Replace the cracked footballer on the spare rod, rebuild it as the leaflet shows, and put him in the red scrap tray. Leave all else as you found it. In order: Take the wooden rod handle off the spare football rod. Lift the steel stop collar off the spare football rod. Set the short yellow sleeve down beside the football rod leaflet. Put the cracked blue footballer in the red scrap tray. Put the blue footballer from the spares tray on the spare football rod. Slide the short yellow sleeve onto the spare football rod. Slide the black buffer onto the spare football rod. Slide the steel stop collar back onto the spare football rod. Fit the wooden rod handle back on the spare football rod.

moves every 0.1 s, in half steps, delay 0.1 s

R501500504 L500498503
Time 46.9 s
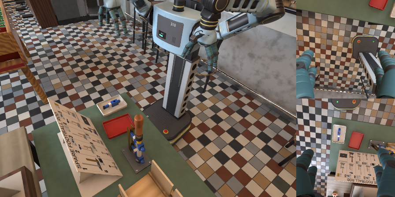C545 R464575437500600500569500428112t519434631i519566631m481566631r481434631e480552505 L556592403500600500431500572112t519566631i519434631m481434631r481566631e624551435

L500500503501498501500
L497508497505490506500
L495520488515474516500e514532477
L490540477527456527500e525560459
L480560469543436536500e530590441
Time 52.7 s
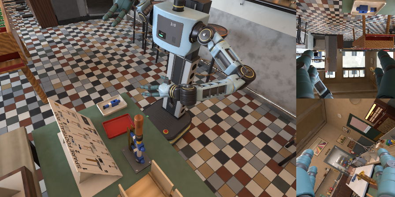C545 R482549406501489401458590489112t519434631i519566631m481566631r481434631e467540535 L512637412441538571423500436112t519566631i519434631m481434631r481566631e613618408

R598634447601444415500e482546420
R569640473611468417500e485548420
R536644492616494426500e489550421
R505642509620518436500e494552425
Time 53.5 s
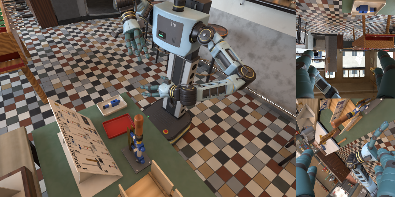C545 R493592404528573438533553578112t519434631i519566631m481566631r481434631e464554514 L512637412441538571423500436112t519566631i519434631m481434631r481566631e613618408

R433582560589580485500e508546449
R433568563580580493500e510544451
R437556565572580500500e512540460
R441544563562574503500e512536462
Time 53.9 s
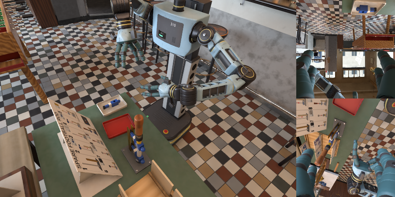C545 R482604413514594468568515572112t519434631i519566631m481566631r481434631e465560507 L512637412441538571423500436112t519566631i519434631m481434631r481566631e613618408

R450534558555568507500e513534467
R457524554545560508500e510530469
R466518546538552509500e513524475
R474512540529542509500e510520481
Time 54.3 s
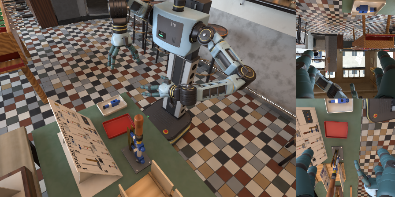C545 R474609422504599491588501547112t519434631i519566631m481566631r481434631e466565503 L512637412441538571423500436112t519566631i519434631m481434631r481566631e613618408

R481508530521530505500
R489504521514518504500
hold
hold
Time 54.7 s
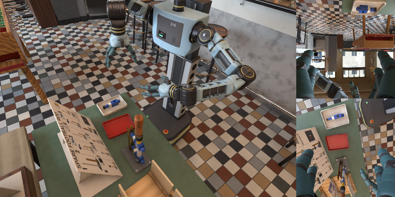C545 R472610425500600500594500535112t519434631i519566631m481566631r481434631e466566502 L512637412441538571423500436112t519566631i519434631m481434631r481566631e613618408

hold
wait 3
R500498506
R501498507
hold
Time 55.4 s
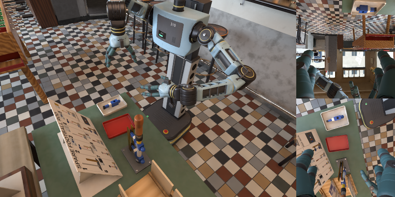C545 R472610426500600500594500535112t519434631i519566631m481566631r481434631e466566502 L512637412441538571423500436112t519566631i519434631m481434631r481566631e613618408

hold
hold
hold
B502503500
B505511500
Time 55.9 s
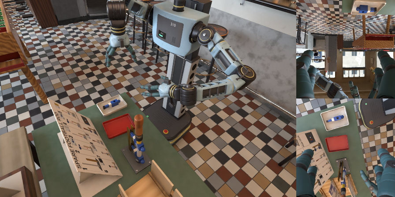C545 R472610426500600500594500535112t519434631i519566631m481566631r481434631e466566501 L512637412441538571423500436112t519566631i519434631m481434631r481566631e613618408

B510521500
B515531500
B520540500
B524547500
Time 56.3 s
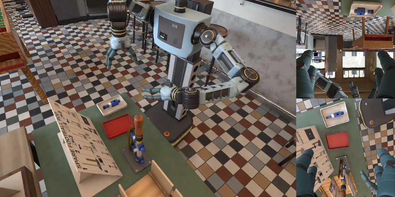C545 R475610416500600500594500535112t519434631i519566631m481566631r481434631e471566488 L515637402441538571423500436112t519566631i519434631m481434631r481566631e617618395

B526553500
B528556500
B529559500
B530559500
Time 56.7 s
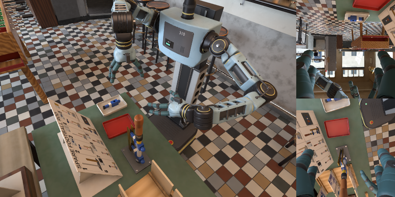C545 R483610391500600500594500535112t519434631i519566631m481566631r481434631e478566463 L523637377441538571423500436112t519566631i519434631m481434631r481566631e625618370

B529559500
B527555500
B525550499
B522544499
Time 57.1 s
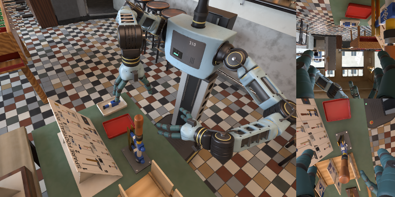C545 R491611365500600501594500535112t519434631i519566631m481566631r481434631e486566439 L531637351441538571423500436112t519566631i519434631m481434631r481566631e633618345

B518537500
B513528500
B509518500
hold
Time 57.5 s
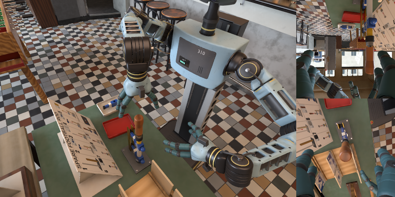C545 R496610349500600501594500534112t519434631i519566631m481566631r481434631e490566426 L536637336441538571423500436112t519566631i519434631m481434631r481566631e637617331

R498498510
hold
hold
hold
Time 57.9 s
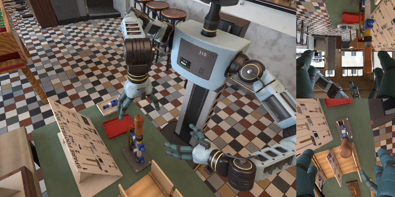C545 R495610350500600500594500534112t519434631i519566631m481566631r481434631e490566425 L536636336441538571423499436112t519566631i519434631m481434631r481566631e637617331

hold
hold
hold
hold
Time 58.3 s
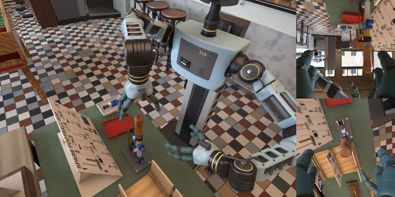C545 R496610349500600501594500534112t519434631i519566631m481566631r481434631e490566425 L536637335441538571423500436112t519566631i519434631m481434631r481566631e637618331

hold
hold
R501510501t500504500i500495500m500495500r500505500 L493512504504490504500t500495500i500505500m500505500r500495500
R500518503t500512500i500488500m500488500r500512500 L483526508511478509500t500488500i500512500m500512500r500488500
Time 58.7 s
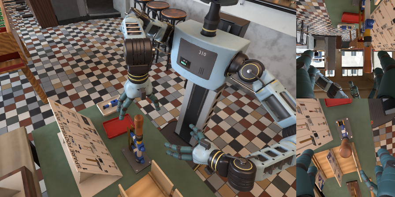C545 R496610349500600500594500534112t519434631i519566631m481566631r481434631e490566425 L536637335441538571423500436112t519566631i519434631m481434631r481566631e637618331

R500518503t500512500i500488500 L468548512519462521500t500488500i500512500m500512500r500488500
Rt500511500i500489500m500489500r500511500 L455566516525450528500t500489500i500511500m500511500r500489500
R501504504t500511500i500489500m500489500r500511500 L447576518526442535500t500489500i500511500m500511500r500489500
Rt500511500i500489500m500489500r500511500 L444580521528440537500t500489500i500511500m500511500r500489500
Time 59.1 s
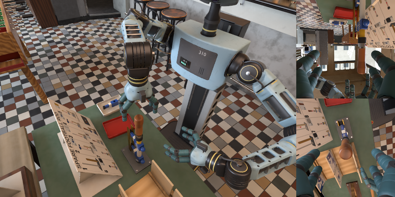C545 R496613349500600500594500534088t519448631i519553631m481553631r481447631e490567425 L530644337425524562436499423088t519552631i519447631m481447631r481553631e641622335

Rt500511500i500489500m500489500r500511500 L452570519522446534500t500489500i500511500m500511500r500489500
Rt500511500i500489500m500489500r500511500 L464556516516456526500t500489500i500511500m500511500r500489500
Rt500511500i500489500m500489500r500511500 L480536510509470516500t500489500i500511500m500511500r500489500
Rt500504500i500490500m500489500r500511500 L490518507t500495500i500510500m500510500r500490500
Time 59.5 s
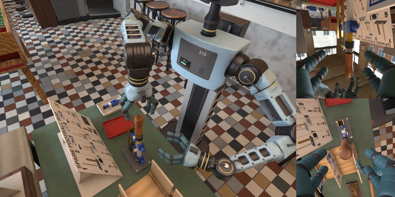C545 R496613349500600500594500534062t519462631i519540632m481540632r481460632e490567425 L523654339409503541459500409061t519538631i519460631m481460631r481540631e642634344

Rt500505500i500496500m500496500r500504500 Lt500496500i500505500m500505500r500495500
Rt500501499 Lt500496499i500504499m500504499r500496499
Rt500509499i500489498m500489498r500511498 Lt500488498i500514497m500514497r500486497
Rt500501499i500498499m500498499r500502499 Lt500499500i500501500m500501500r500499500
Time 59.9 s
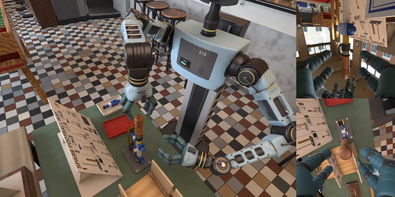C545 R496613349500600500594500534050t519468631i519534632m481534632r481466632e490567425 L522655339407500536464500407047t519531631i519468631m481468631r481532631e642635345

R500502503t500509498i500486497m500486497r500514497 Lt500503500
R500516503t500504499i500494499m500494499r500506499 Lt500506501
R500536503t500512498i500483496m500483496r500517496
R500560503t500501501i500498501m500498501r500502501
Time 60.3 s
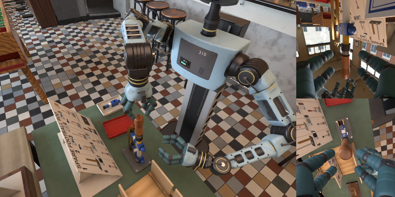C545 R496614349500600500594500534031t519475629i519523630m481523630r481477630e489567425 L522655339407500536464500407047t519532631i519469631m481469631r481531631e642635345

R500576503t500511498i500482495m500482495r500518495
R501576504t500497502i500506503m500506503r500494503
R501564504i500507502
R498542504i500512503m500512503r500488503
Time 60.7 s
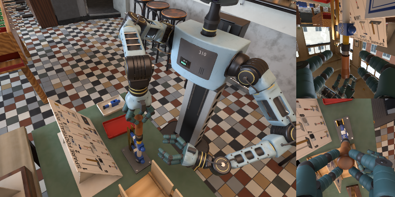C545 R496625349500600500594500534019t519481630i519516629m481515629r481485629e486571425 L522655339407500536464500407048t519532631i519468631m481468631r481532631e642635345

Rr500492501
R500508503i500503500m500503500r500497500
Rt500506500i500494500m500493500r500507500
Rt500512500i500488500m500488500r500512500
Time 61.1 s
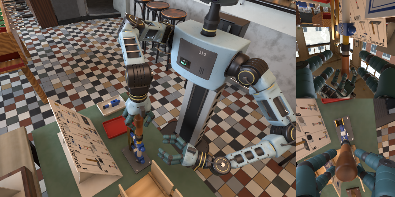C545 R496629349500600500594500534031t519477631i519524631m481524631r481476631e486572425 L522655339407500536464500407048t519532631i519468631m481468631r481532631e642635345

Rt500512500i500488500m500488500r500512500
Rt500504498i500494498m500494498r500506498
Rt500512494i500481491m500481491r500519491
Rt500521488i500469481m500468480r500531481
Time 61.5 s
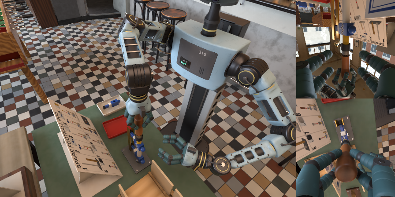C545 R496629349500600500594500534012t519486631i519515631m481514631r481486631e486573425 L522655339407500536464500407048t519532631i519468631m481468631r481532631e642635345

hold
Rt499519490i500470482m500471482r500529482
hold
Rm500472482
hold
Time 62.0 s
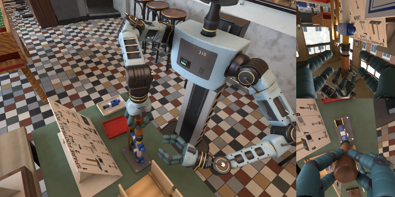C545 R496630349500600500594500534003t520492628i519511629m481509629r481491629e486573425 L522655339407500536464500407048t519532631i519468631m481468631r481532631e643635345

Rt498518490i500469480m500470480r500530480
Rt498521487i500465476m500466476r500534476
Rt498525484i500461470m500462470r500538470
R501486504
R500478506
R500464506m500463470
R501458504t498519488i500467477m500468477r500532477
R500436503t498517491i500470481m500471481r500530481
